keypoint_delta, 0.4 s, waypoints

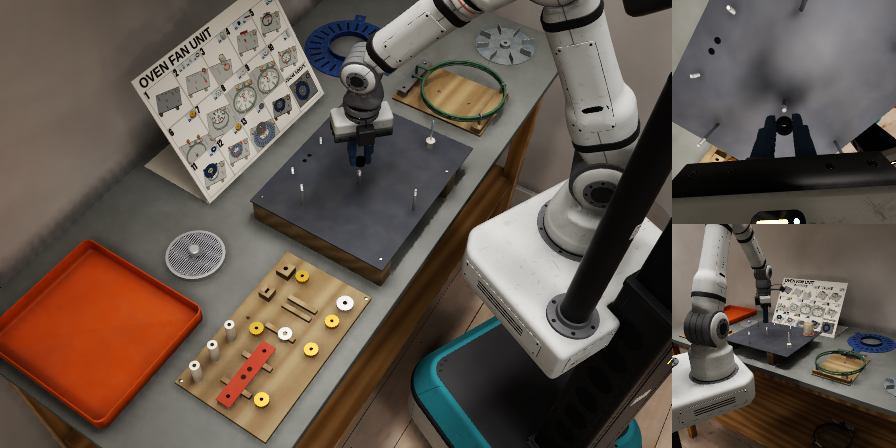R 48 1026 966, 0 100 0, 98 0 20, 19. Base. Camera 1170, 0 79 61, 100 0 0

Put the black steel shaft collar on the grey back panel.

R502500504518500504482500496 B500500500
